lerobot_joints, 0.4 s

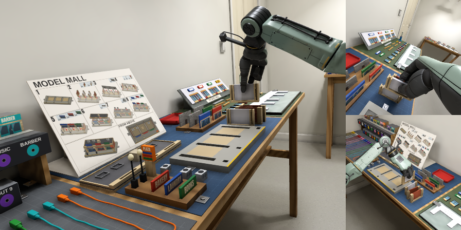R joints 24 9 112 -38 -98 75, 493 -319 155, 24 -12 -96, -29 -95 5, 0, tips 19 47 148, 30 67 150, 8 66 149, -14 51 67. Torso joints 756. Base. Camera 523 670 281, 24 -95 -21, -97 -23 -10
{"j1.pos": 24.0, "j2.pos": 8.8, "j3.pos": 112.1, "j4.pos": -37.9, "j5.pos": -97.7, "j6.pos": 74.8, "grip.pos": 0, "thumb_x.pos": 19.4, "thumb_y.pos": 47.2, "thumb_z.pos": 148.5, "index_x.pos": 30.3, "index_y.pos": 66.7, "index_z.pos": 149.9, "middle_x.pos": 7.7, "middle_y.pos": 66.4, "middle_z.pos": 149.5, "ring_x.pos": -13.5, "ring_y.pos": 51.4, "ring_z.pos": 66.9, "t1.pos": 756.0, "forward.pos": 0.0, "left.pos": 0.0, "turn_left.pos": 0.0}

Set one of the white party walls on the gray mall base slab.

{"j1.pos": 11.0, "j2.pos": 9.6, "j3.pos": 106.5, "j4.pos": -42.4, "j5.pos": -102.4, "j6.pos": 87.7, "grip.pos": 0, "thumb_x.pos": 20.6, "thumb_y.pos": 59.3, "thumb_z.pos": 144.5, "index_x.pos": 30.0, "index_y.pos": 60.7, "index_z.pos": 147.9, "middle_x.pos": 8.0, "middle_y.pos": 61.1, "middle_z.pos": 147.4, "ring_x.pos": -13.5, "ring_y.pos": 51.4, "ring_z.pos": 66.8, "t1.pos": 756.0, "forward.pos": 0.0, "left.pos": 0.0, "turn_left.pos": 0.0}
